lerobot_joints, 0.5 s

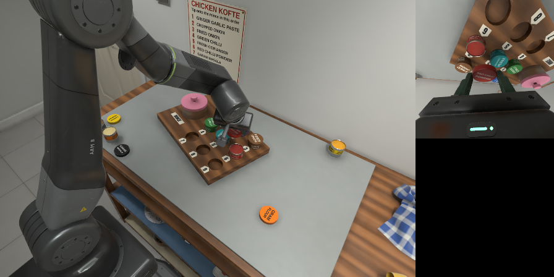R joints 7 33 91 26 32 -47, 599 -69 142, 47 18 -87, -35 94 0, 55. Torso joints 493. Base. Camera 81 -370 701, 55 44 -71, 63 -78 0
{"j1.pos": 6.6, "j2.pos": 32.6, "j3.pos": 91.4, "j4.pos": 26.4, "j5.pos": 31.6, "j6.pos": -46.8, "grip.pos": 50, "t1.pos": 492.7, "forward.pos": 0.0, "left.pos": 0.0, "turn_left.pos": 0.0}

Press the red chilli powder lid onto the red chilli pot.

{"j1.pos": 10.2, "j2.pos": 35.8, "j3.pos": 93.1, "j4.pos": 32.0, "j5.pos": 28.7, "j6.pos": -55.8, "grip.pos": 39, "t1.pos": 492.8, "forward.pos": 0.0, "left.pos": -0.2, "turn_left.pos": 0.0}
